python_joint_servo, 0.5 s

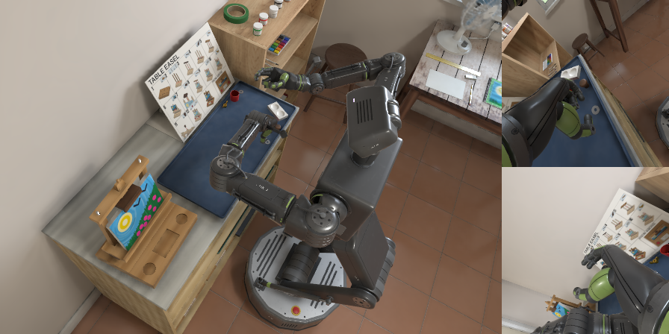R joints 77 89 -99 125 78 26 99, 445 -230 290, 26 94 23, 97 -25 -6, 51, tips 15 14 124, 23 79 125, 6 79 125, -10 40 66, -21 39 60. L joints 84 -1 -102 85 89 -41 -5, 376 -194 43, -1 1 -100, 0 100 1, 18, tips 17 -24 107, 17 -70 108, 6 -43 74, -10 -40 66, -21 -39 60. Torso joints 421. Base. Camera 80 718 1276, 19 -51 -84, -87 -49 10
right.servo_j([1.343, 1.562, -1.724, 2.189, 1.366, 0.460, 1.733])
right.gripper.move(0.051)
right.move_thumb(0.015, 0.014, 0.124)
right.move_index(0.023, 0.079, 0.125)
right.move_middle(0.006, 0.079, 0.125)
right.move_ring(-0.010, 0.040, 0.066)
right.move_little(-0.021, 0.039, 0.060)
left.servo_j([1.471, -0.010, -1.778, 1.485, 1.546, -0.719, -0.081])
left.gripper.move(0.018)
left.move_thumb(0.017, -0.024, 0.107)
left.move_index(0.017, -0.070, 0.108)
left.move_middle(0.006, -0.043, 0.074)
left.move_ring(-0.010, -0.040, 0.066)
left.move_little(-0.021, -0.039, 0.060)
torso.move(0.421)
base.move(0.000, 0.000, 0.000)

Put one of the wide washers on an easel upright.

right.servo_j([1.343, 1.561, -1.724, 2.188, 1.365, 0.461, 1.734])
right.move_thumb(0.016, 0.014, 0.124)
left.servo_j([1.471, -0.005, -1.776, 1.485, 1.547, -0.718, -0.086])
left.move_thumb(0.017, -0.023, 0.107)
left.move_middle(0.006, -0.043, 0.075)
left.move_little(-0.021, -0.039, 0.059)
